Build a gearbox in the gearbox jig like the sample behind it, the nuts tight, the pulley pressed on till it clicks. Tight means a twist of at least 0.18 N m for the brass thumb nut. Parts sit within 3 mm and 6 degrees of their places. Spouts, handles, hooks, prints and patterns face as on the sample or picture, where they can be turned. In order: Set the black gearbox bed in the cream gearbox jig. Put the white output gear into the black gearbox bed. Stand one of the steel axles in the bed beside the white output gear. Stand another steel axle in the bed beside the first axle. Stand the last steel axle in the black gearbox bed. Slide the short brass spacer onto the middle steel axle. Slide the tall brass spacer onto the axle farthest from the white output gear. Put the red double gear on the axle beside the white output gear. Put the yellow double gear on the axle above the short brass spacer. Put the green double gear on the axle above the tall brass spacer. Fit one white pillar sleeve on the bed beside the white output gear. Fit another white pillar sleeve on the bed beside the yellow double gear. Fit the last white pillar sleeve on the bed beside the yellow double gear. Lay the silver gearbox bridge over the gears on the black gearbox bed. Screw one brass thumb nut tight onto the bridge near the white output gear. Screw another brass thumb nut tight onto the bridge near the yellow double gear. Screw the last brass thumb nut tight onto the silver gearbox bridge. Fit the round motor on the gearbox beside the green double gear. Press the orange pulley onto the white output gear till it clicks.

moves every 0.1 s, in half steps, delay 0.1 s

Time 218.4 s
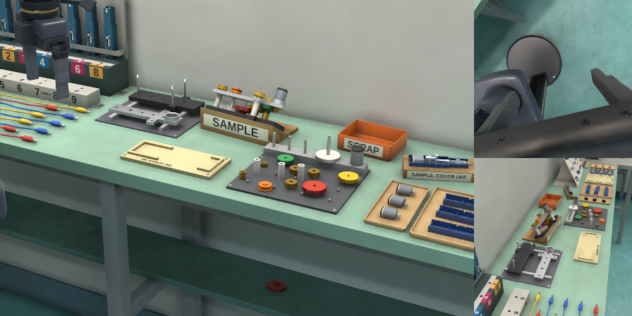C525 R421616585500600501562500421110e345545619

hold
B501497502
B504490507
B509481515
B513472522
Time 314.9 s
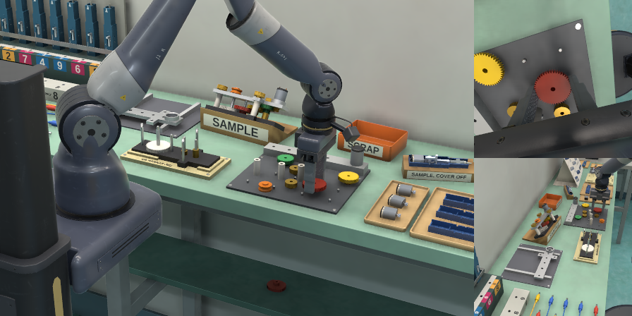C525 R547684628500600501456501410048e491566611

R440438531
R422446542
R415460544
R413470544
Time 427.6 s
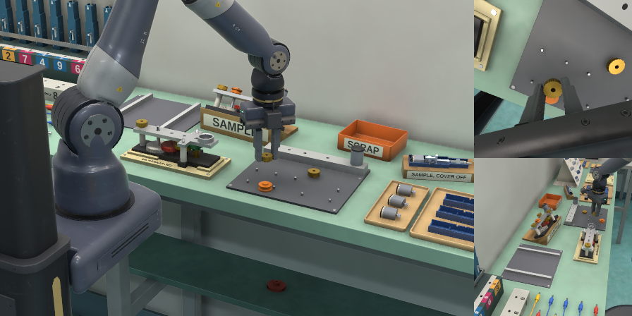C525 R520676644501600501593499537026e471555615

R443476536500424500500
R442476537500424500500
R442476539500424500500
R440480539501424502500
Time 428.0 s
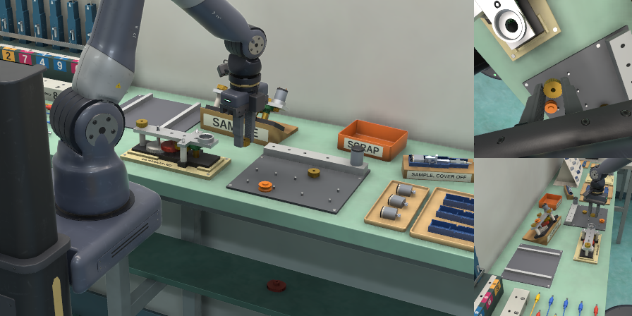C525 R507671652500600500558500581026e461551616

R442482537501426502500
R442484537500426500500
R442486539500426500500
R440490539501424502500
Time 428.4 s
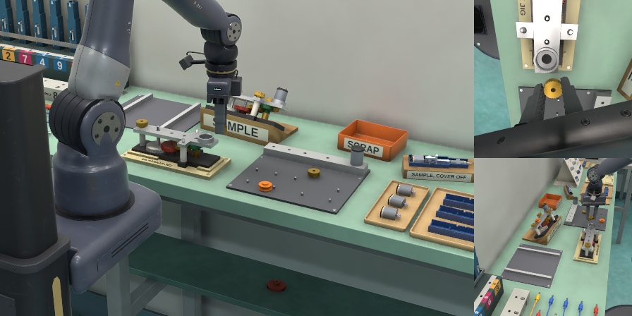C525 R494667660500600500505500600026e454549616

R442494539501426502500
R453500532501438502500
R465508522500452500500
R480512512502476499500
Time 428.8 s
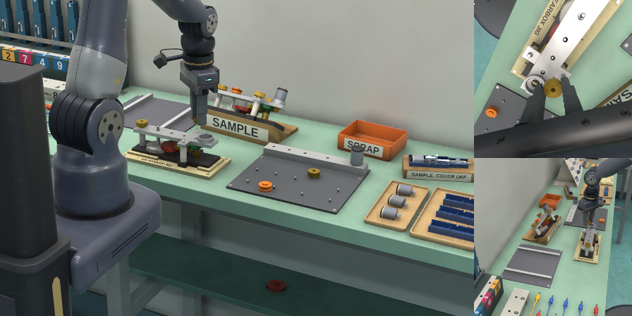C525 R482666668500600500453500588026e449549617

R491510505502492501500
R498506501
R501502498500500500500
hold
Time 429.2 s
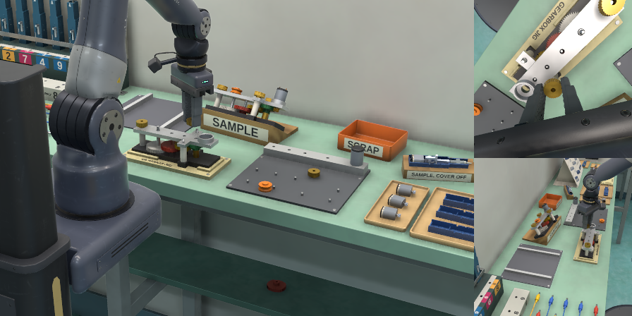C525 R479668670499600501444499583026e449549619

hold
R500498500
hold
R502500501
R507502502
R509502504
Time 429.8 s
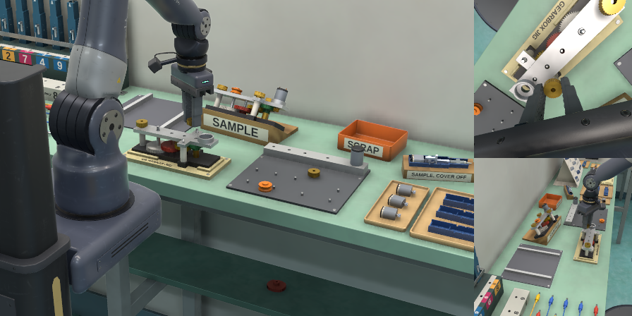C525 R479668670500600500444499583026e449549619

R508502506
R507504504
R507506502
R504506501
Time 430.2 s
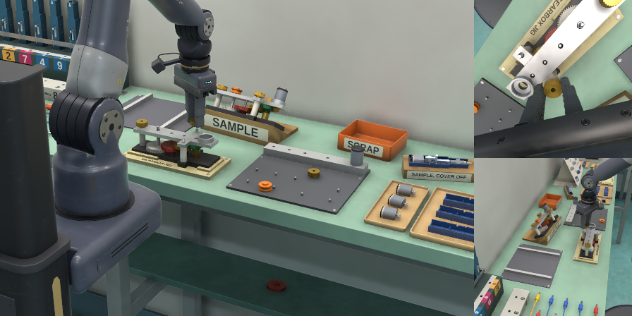C525 R481669671500600500444499583026e451550621

R502506499
R500506500
R499508498
R499508498
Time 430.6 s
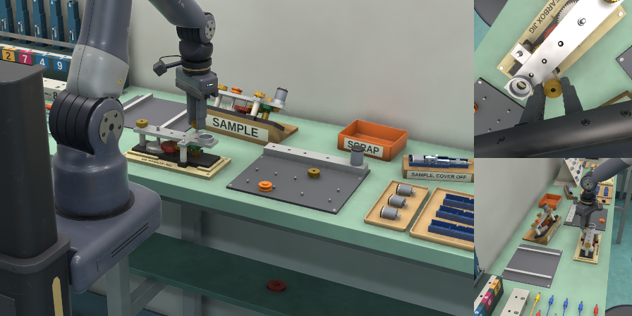C525 R482670672500600500444499583026e452550622

R499508498
R500506500
hold
hold
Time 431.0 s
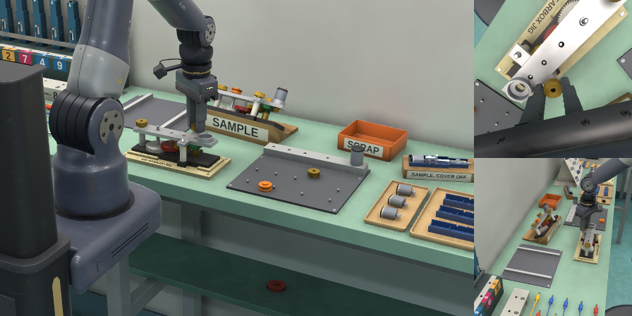C525 R482672672499600501444499583026e452551623

R499502498498546501500
R499500498498590501500
R499500498498606501500
R499500498498606501500
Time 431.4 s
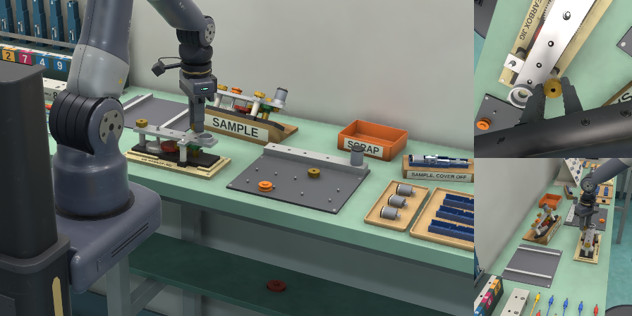C525 R482672672500600501473499596026e452551623

R499500498499608502500
R499500498499608502500
R500500500499608502500
R500500500501606502500
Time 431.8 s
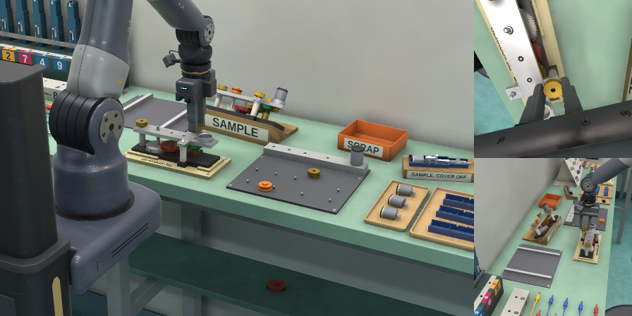C525 R482672672500600500550499586026e452551623

R500500500501606502500
R500500500501608504500
R500500500503608503500
R500500500503608503500
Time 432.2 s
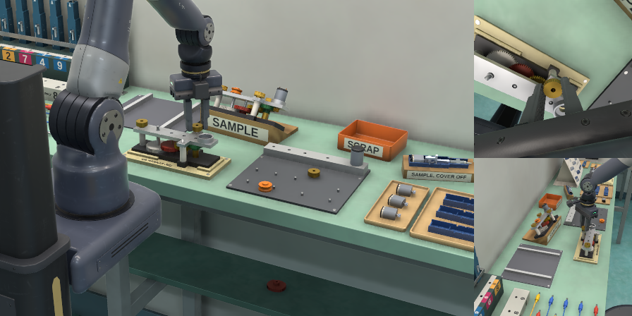C525 R482672672501600500597500525026e452551623

R500500500503608503500
R500500500502606501500
R500500500502606501500
R500500500502608501500
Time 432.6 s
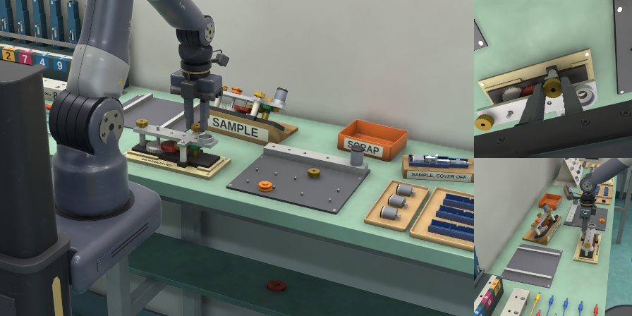C525 R482672672500600499585499448026e452551623

R500500500504608501500
R500500500504606499500
R500500500504608499500
R500500500502608499500
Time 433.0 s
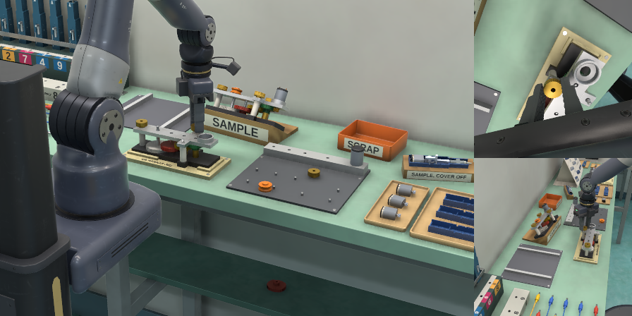C525 R482672672499600499521500402026e453551623

R500500500502604499500
R500500500501608498500
R500500500501606498500
R500500500501606498500
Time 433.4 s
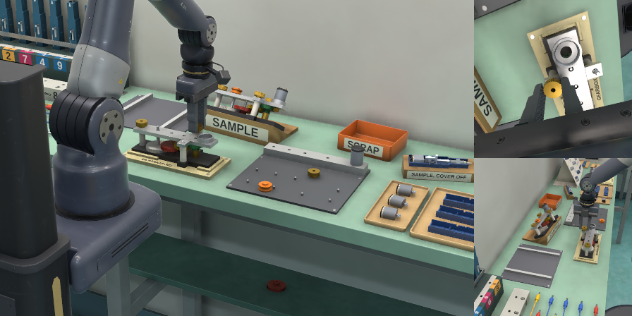C525 R482672672498600500444499417026e453551623

R499500498501606498500
R499500498499608496500
R500500500499606498500
R500500500499600498500
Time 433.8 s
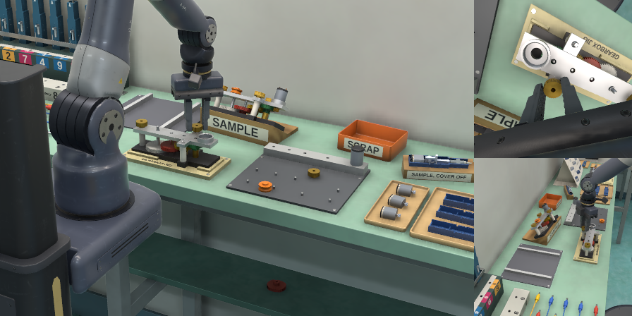C525 R482672672498600501402499482026e453551623

R500498500498562499500
hold
hold
R501500498499500498500
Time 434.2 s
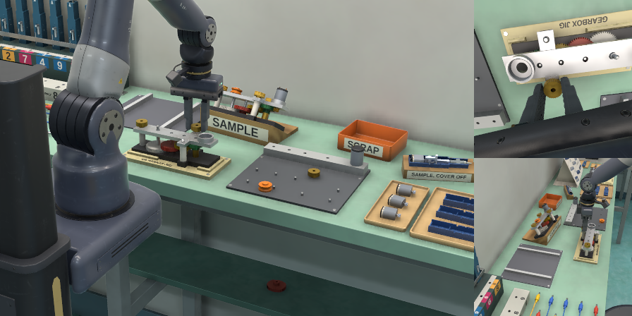C525 R482672672499600501405498530026e453551623

hold
hold
hold
R499498498497500497500
R499498498499498498510
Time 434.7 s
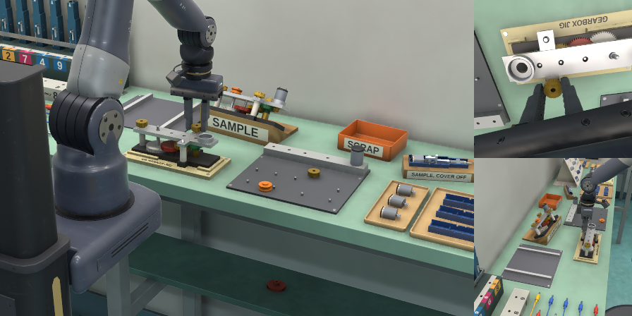C525 R482672672499600501405498530026e453551623

R501500498499494498507
R502500499498470499500
R500500500498430499500
R499500498500404500500
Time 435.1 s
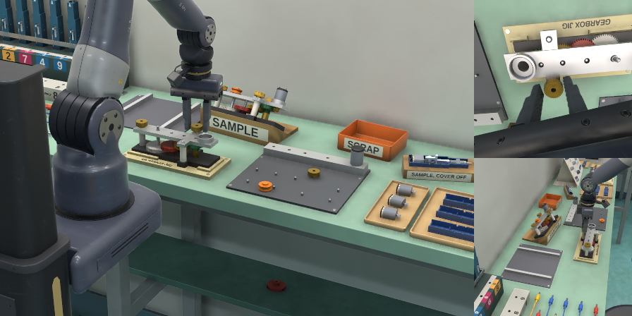C525 R482672672499600501402499520033e452551623

R499500498500394500500
R499498498500392500500
R500498500500394500500
R500500500500392500500
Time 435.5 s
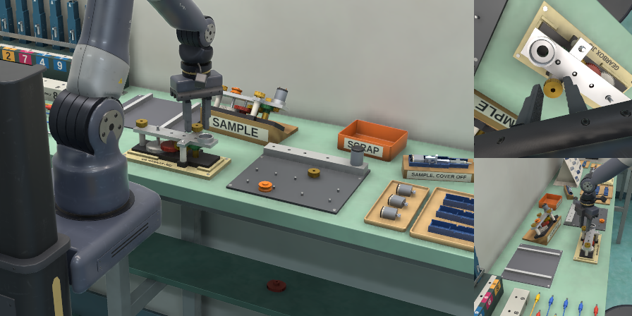C525 R482672672500600500415500448033e452551623

R500500500500392500500
R499500498500394500500
R499498498501394502500
R501498498501394502500
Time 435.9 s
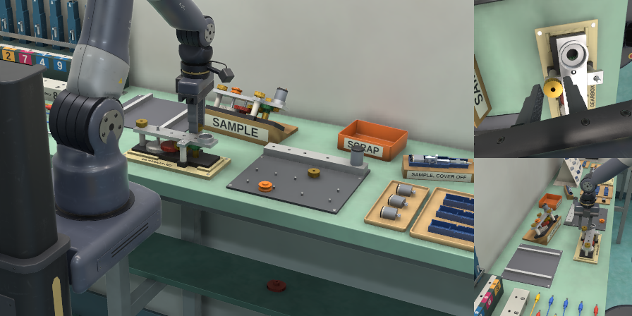C525 R482672672500600500479500402033e452551623

R501500498500392500500
R499500498500392500500
R500500500500392500500
R500500500502394499500
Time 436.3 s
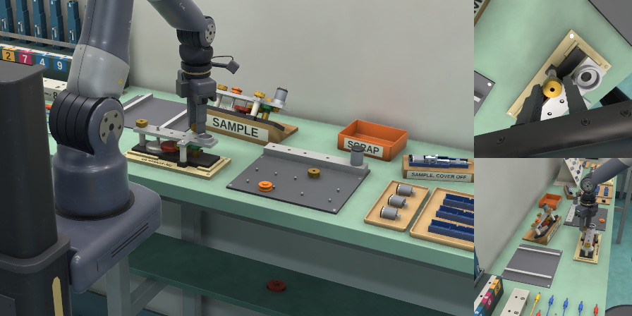C525 R482672672499600500556501417033e452551623

R499500498500394500500
R499498498500392500500
R502498499500392500500
R502498499500394500500
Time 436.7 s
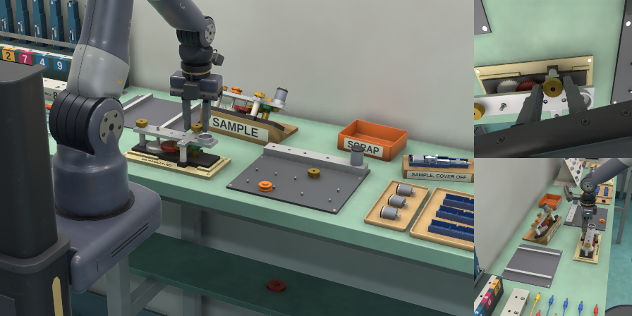C525 R482672672499600500599501483033e452551623

R499500498500392500500
R499500498500394500500
R499500498500392500500
R500500500500392500500
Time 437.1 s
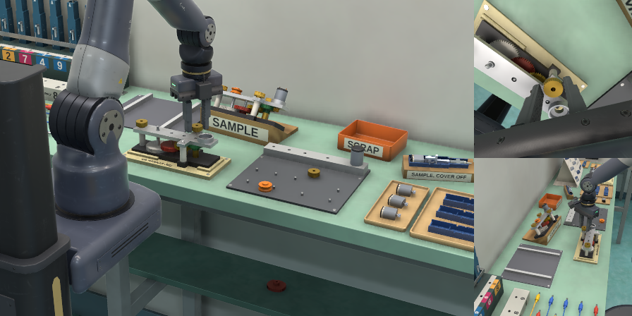C525 R482672672499600500581500559033e452551623

R500500500500392500500
R501498498500392500500
R499498498500392500500
R499500498500394500500
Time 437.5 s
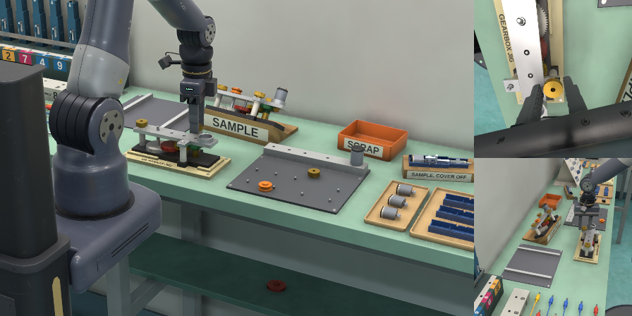C525 R482672672499600500512500599033e452551623

R500500500500392500500
R502500499500414500500
R499498498502450499500
R499498498502478501500
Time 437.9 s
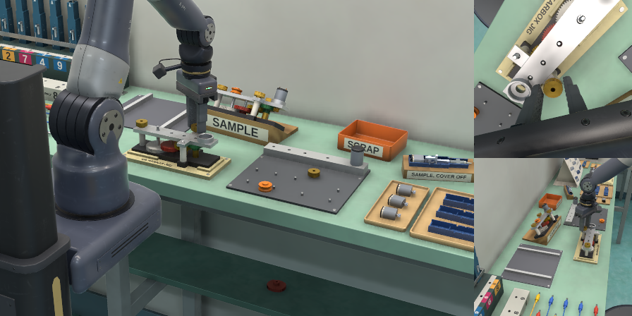C525 R482672672500600500442500582033e452551623

hold
R502500499500500500500
hold
R499500498500500500467
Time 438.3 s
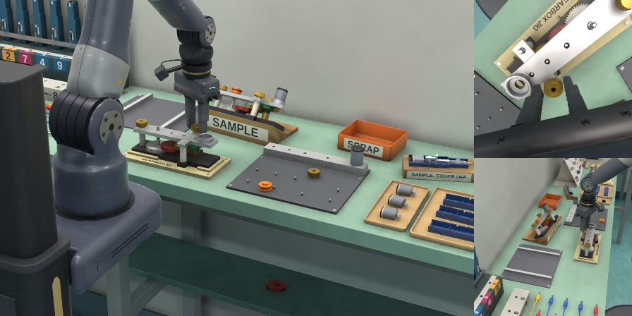C525 R482672672499600501435499576033e452551623

hold
hold
hold
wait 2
R500498500500546500500
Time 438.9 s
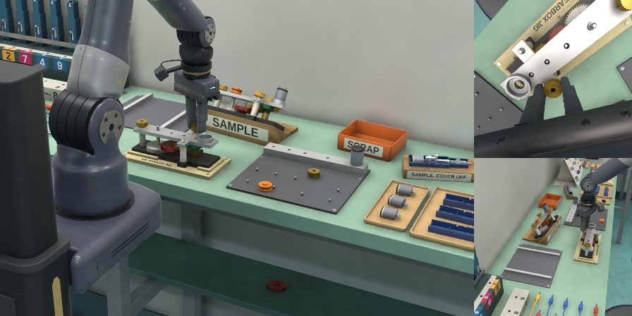C525 R482672672499600501435499576026e452551623

R500498500500592500500
R500498500500608500500
R499498498500608500500
R499498498500610500500
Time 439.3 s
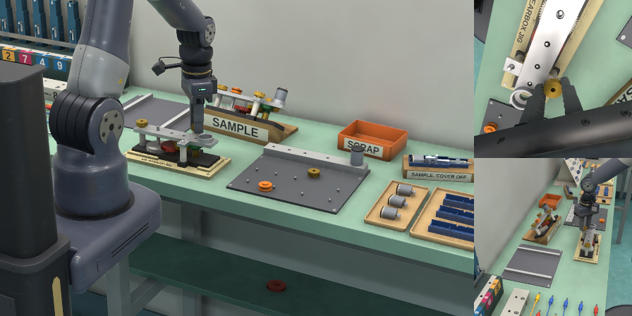C525 R482672672499600501482499598026e452551623

R499498498500610500500
R502498499500610500500
R502498499500608500500
R499498498501608502500
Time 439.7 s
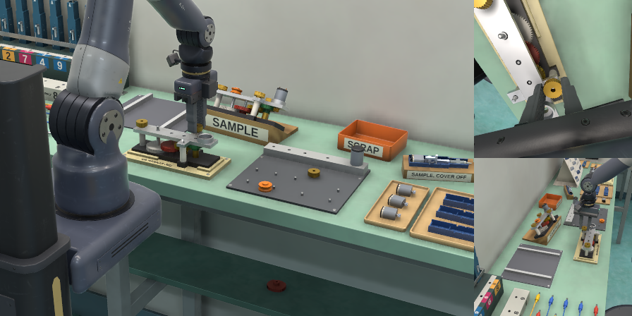C525 R482672672500600501560500580026e452551623

R499498498501610502500
R499498498500608500500
R500498500501610502500
R499498498501608502500
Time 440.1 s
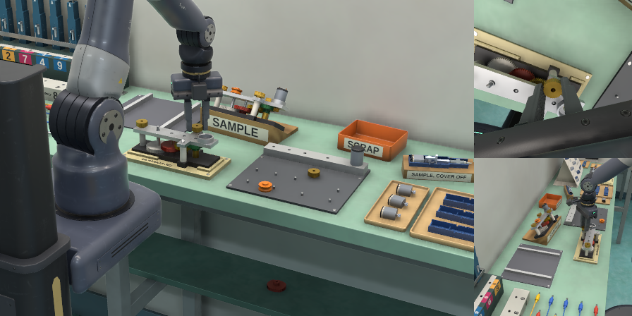C525 R482672672500600501599500511026e452551623

R499498498500608500500
R499498498501610502500
R499498498501610502500
R500498500500608500500
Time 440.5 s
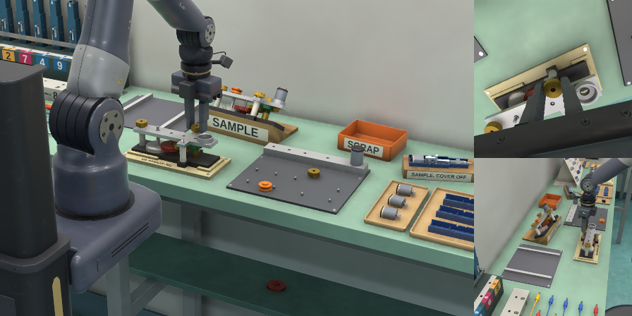C525 R482672672500600500576501435026e452551623

R500498500501608502500
R499498498500610500500
R499498498500610500500
R499498498500608500500
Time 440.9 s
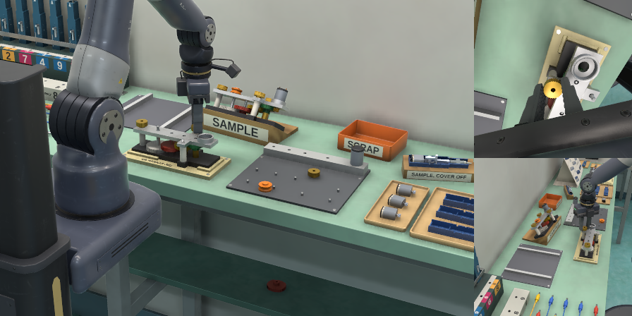C525 R482672672500600500504500400026e452551623

R499498498500608500500
R499498498500610500500
R500498500500610500500
R500498500500610500500
